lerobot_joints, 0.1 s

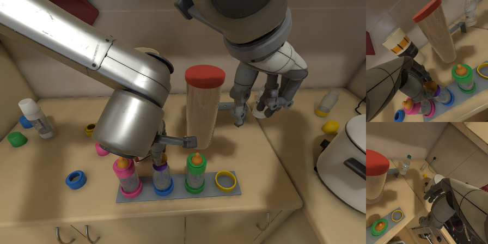R joints 143 64 -107 129 -62 103 -29, 351 -199 343, 0 0 -100, 26 -96 0, 49, tips 13 18 134, 26 83 136, 7 84 135, -11 44 71. L joints 124 36 -100 127 -108 65 -66, 428 -23 172, 0 0 -100, -98 17 0, 24, tips 15 -30 135, 26 -70 136, 7 -70 136, -11 -44 70. Torso joints 740. Base. Head -13 42. Camera 136 -20 546, 72 -17 -67, -22 -97 0
{"right_j1.pos": 143.5, "right_j2.pos": 64.3, "right_j3.pos": -106.9, "right_j4.pos": 129.3, "right_j5.pos": -61.8, "right_j6.pos": 103.0, "right_j7.pos": -29.2, "right_grip.pos": 47, "right_thumb_x.pos": 13.3, "right_thumb_y.pos": 18.4, "right_thumb_z.pos": 133.9, "right_index_x.pos": 26.1, "right_index_y.pos": 83.3, "right_index_z.pos": 135.6, "right_middle_x.pos": 6.6, "right_middle_y.pos": 83.7, "right_middle_z.pos": 135.1, "right_ring_x.pos": -10.9, "right_ring_y.pos": 43.6, "right_ring_z.pos": 71.2, "left_j1.pos": 124.5, "left_j2.pos": 36.4, "left_j3.pos": -99.8, "left_j4.pos": 127.5, "left_j5.pos": -107.5, "left_j6.pos": 65.1, "left_j7.pos": -65.9, "left_grip.pos": 23, "left_thumb_x.pos": 15.1, "left_thumb_y.pos": -29.7, "left_thumb_z.pos": 134.8, "left_index_x.pos": 25.6, "left_index_y.pos": -69.7, "left_index_z.pos": 136.0, "left_middle_x.pos": 7.2, "left_middle_y.pos": -69.7, "left_middle_z.pos": 135.6, "left_ring_x.pos": -10.6, "left_ring_y.pos": -43.6, "left_ring_z.pos": 69.5, "t1.pos": 740.4, "forward.pos": 0.0, "left.pos": 0.0, "turn_left.pos": 0.0, "pan.pos": -13.0, "tilt.pos": 42.0}

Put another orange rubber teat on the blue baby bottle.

{"right_j1.pos": 143.5, "right_j2.pos": 64.3, "right_j3.pos": -106.9, "right_j4.pos": 129.3, "right_j5.pos": -61.8, "right_j6.pos": 103.0, "right_j7.pos": -29.2, "right_grip.pos": 47, "right_thumb_x.pos": 13.6, "right_thumb_y.pos": 18.2, "right_thumb_z.pos": 134.0, "right_index_x.pos": 26.1, "right_index_y.pos": 83.4, "right_index_z.pos": 135.6, "right_middle_x.pos": 6.6, "right_middle_y.pos": 83.7, "right_middle_z.pos": 135.0, "right_ring_x.pos": -10.9, "right_ring_y.pos": 43.6, "right_ring_z.pos": 70.6, "left_j1.pos": 124.0, "left_j2.pos": 36.2, "left_j3.pos": -100.1, "left_j4.pos": 127.6, "left_j5.pos": -108.4, "left_j6.pos": 65.1, "left_j7.pos": -65.4, "left_grip.pos": 20, "left_thumb_x.pos": 15.3, "left_thumb_y.pos": -31.7, "left_thumb_z.pos": 134.4, "left_index_x.pos": 25.1, "left_index_y.pos": -67.8, "left_index_z.pos": 135.4, "left_middle_x.pos": 7.2, "left_middle_y.pos": -69.2, "left_middle_z.pos": 135.4, "left_ring_x.pos": -10.5, "left_ring_y.pos": -43.6, "left_ring_z.pos": 69.6, "t1.pos": 740.4, "forward.pos": 0.0, "left.pos": 0.0, "turn_left.pos": 0.0, "pan.pos": -12.9, "tilt.pos": 42.0}
